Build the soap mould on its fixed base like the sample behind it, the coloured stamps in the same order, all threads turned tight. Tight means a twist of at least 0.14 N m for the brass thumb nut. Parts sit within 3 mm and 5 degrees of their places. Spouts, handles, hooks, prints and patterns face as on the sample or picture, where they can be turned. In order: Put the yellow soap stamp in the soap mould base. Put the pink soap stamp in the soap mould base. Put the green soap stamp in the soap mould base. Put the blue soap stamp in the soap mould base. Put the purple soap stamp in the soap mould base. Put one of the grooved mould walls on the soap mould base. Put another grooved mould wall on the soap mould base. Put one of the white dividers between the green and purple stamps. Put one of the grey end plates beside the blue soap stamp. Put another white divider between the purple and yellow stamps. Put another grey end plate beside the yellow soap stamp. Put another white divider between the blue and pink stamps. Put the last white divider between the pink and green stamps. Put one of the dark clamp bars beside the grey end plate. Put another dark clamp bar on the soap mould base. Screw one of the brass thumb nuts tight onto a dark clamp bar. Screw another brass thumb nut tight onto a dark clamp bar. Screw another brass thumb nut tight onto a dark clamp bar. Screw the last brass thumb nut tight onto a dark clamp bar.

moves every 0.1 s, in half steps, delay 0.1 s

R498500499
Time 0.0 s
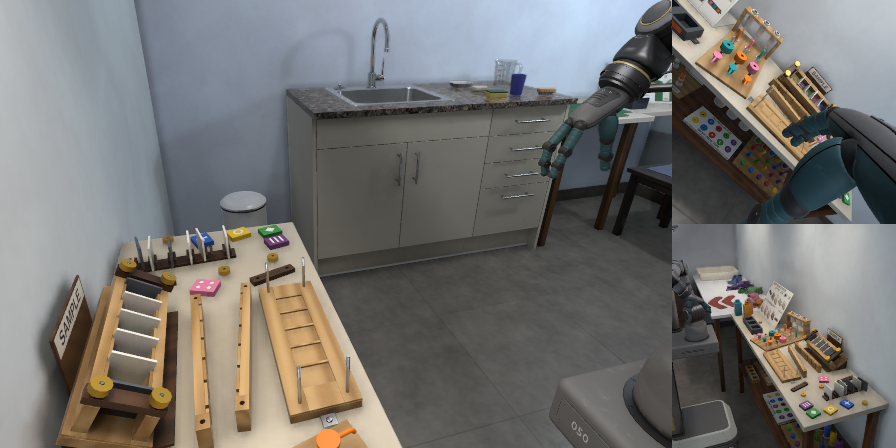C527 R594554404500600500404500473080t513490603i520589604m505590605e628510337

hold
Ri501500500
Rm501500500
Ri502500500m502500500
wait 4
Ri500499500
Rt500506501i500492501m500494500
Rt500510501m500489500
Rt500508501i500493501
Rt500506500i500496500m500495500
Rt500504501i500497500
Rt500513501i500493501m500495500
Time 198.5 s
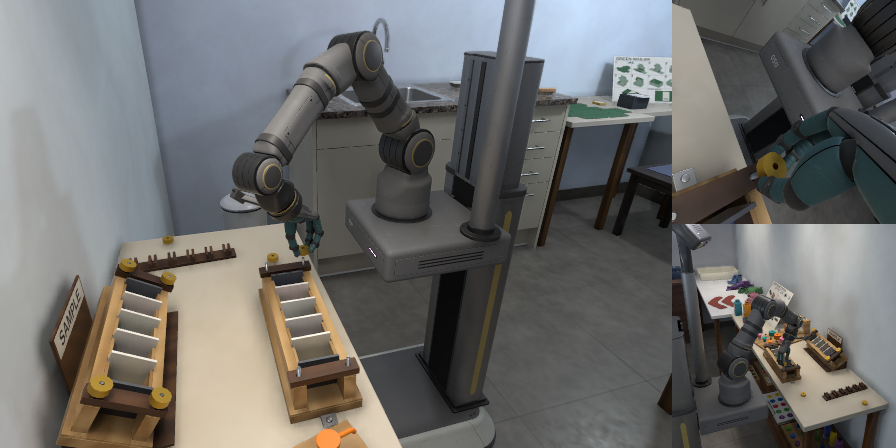C527 R489609438500600500568500573017t515525604i521557605m505554604e513523471

hold
R497502501
R497506501
R497510501
R499512502
R499512502
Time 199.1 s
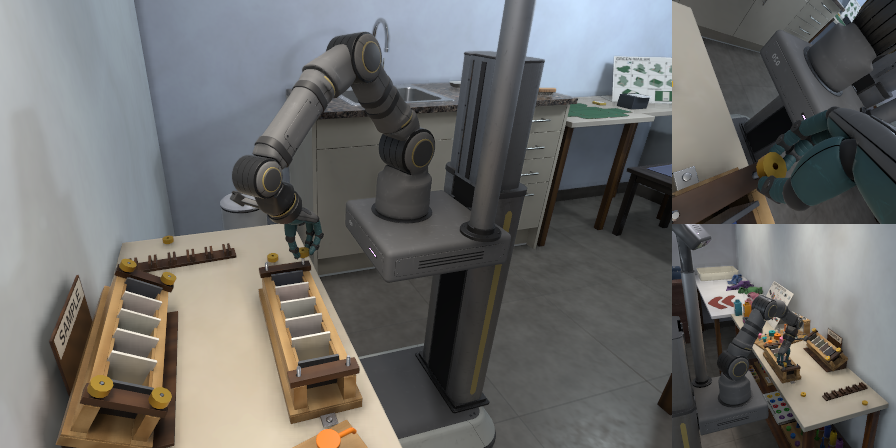C527 R489610438500600500568500573017t515525604i521557605m505554604e512523471

R499514502
hold
hold
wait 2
R499506502
R499510502499508502500
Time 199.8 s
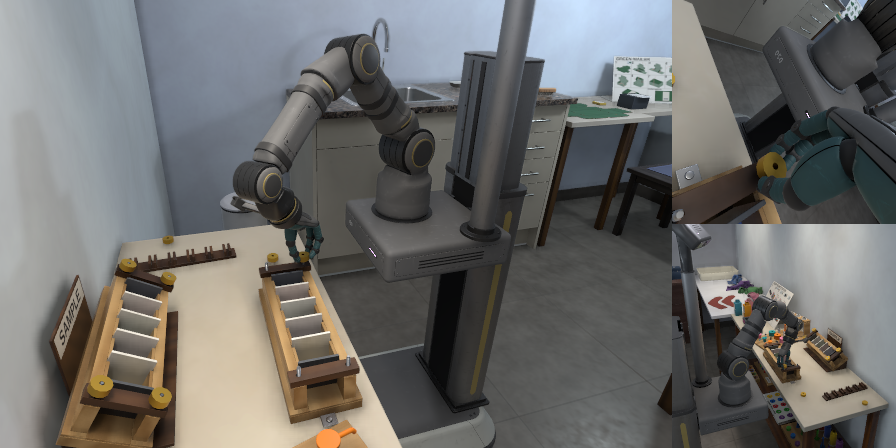C527 R489612438500600500568500573017t515525604i521557605m505554604e511524470

R497510501499546502500
R496506501500590500500
R495502502500624500500
R495502502498638499500
R495500502498642499500
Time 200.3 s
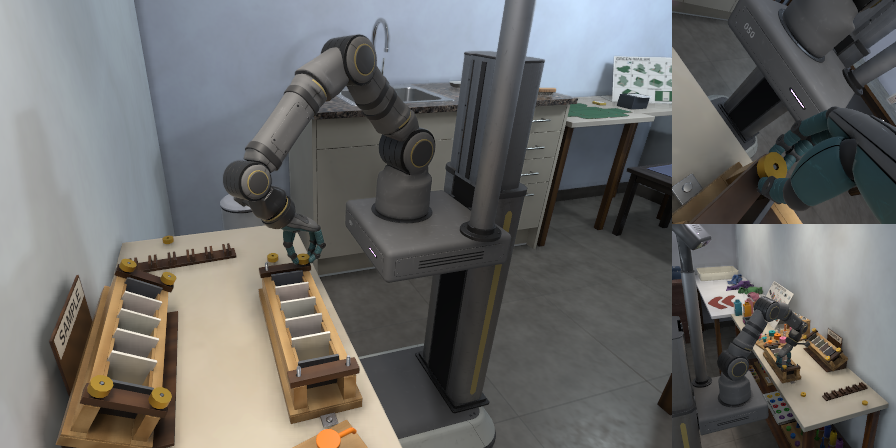C527 R488614437499600500595500532017t514525604i521556605m506554604e509523475

R495500502498644499500
R495500502501644498500
R496500505501636498500
R496500505500598500500
R499502504500554500500
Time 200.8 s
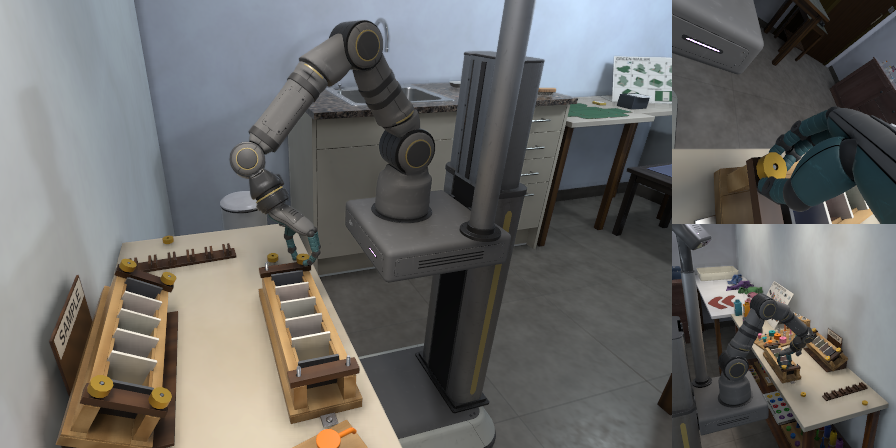C527 R488614438500600501578500438017t514525604i521556605m506554604e516516485

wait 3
R499500502t502517494i498490497m500494497
Rt501506498i499496499m500498499
Rt500499500i500501500m500501500
R502500501t500499500i500501500m500501500
R523498500t500498500i500502500m500502500
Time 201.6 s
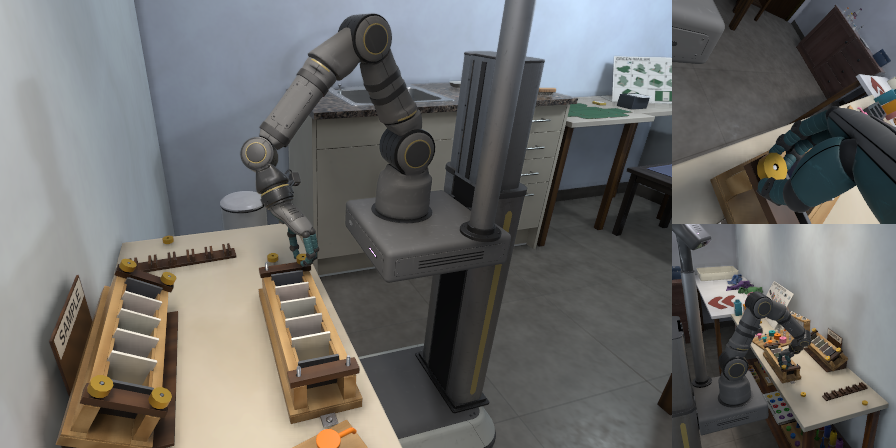C527 R488614438500600501568500427021t514523604i521558606m506555604e518515485

R546498495t500498500i500502500m500502500
R556498486t500495500i500505500m500506500
R550500473t501497500i499505500m500506501
R527500461
R503500455t498503499m500503501
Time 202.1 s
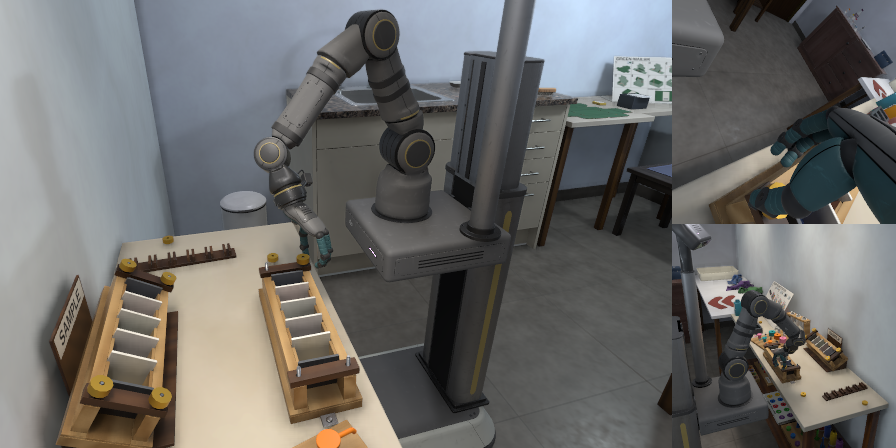C527 R496614436500600501568501427037t516512605i521563606m506561605e522513486

R479500463t496504499
R461500473t492504499
R454500499t490500500
R455502520t491496501
R473502539t494493501
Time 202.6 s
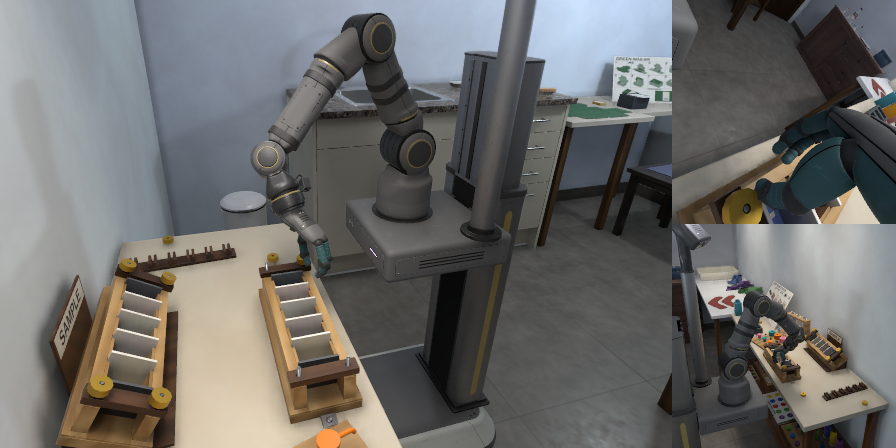C527 R492613430500600501568501427028t512523603i520564606m506563605e518516483

R495502545t498491501
R518500538t501493501
R536498525t504495501
R542500502t507499501
R540500482t508503501
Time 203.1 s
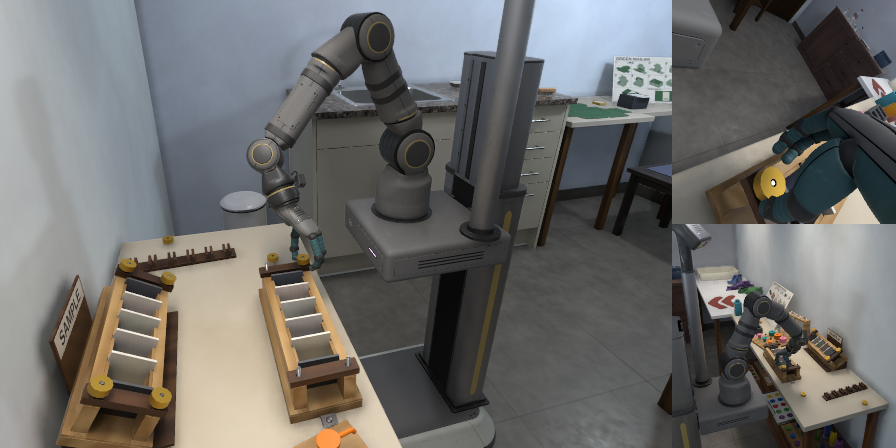C527 R492614437500600501568501427042t505508604i520564606m506563605e521514486

R523500464t508507500
R503498455t504511500
R480500461t499513499
R462500474t495511499
R455500497t493507499
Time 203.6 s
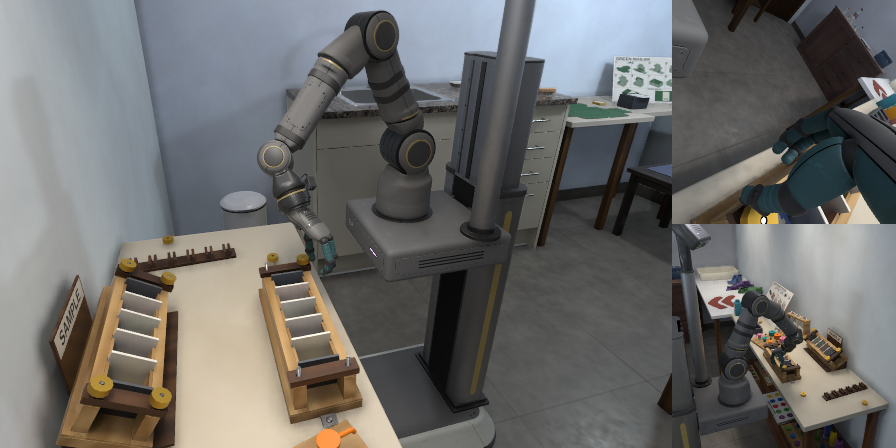C527 R495614431500600501568500426033t522517604i520564606m506563605e519515484

R457500519t491500500
R473500535t491494501
R492502546t492488502
R515502541t497484503
R534502531t503482503
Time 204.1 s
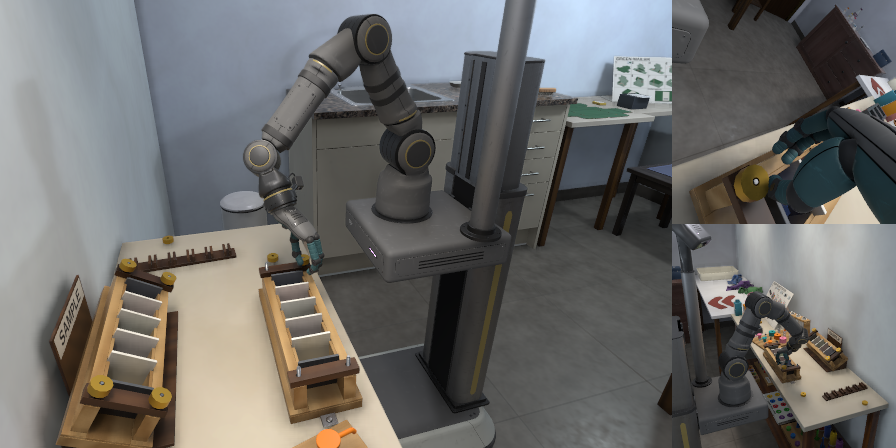C527 R490614434500600500568501427023t503527601i520564606m506563605e519515485

R543502509t508486502
R541500485t512495502
R525500464t512503501
R505500455t509510501
R482500460t504514500
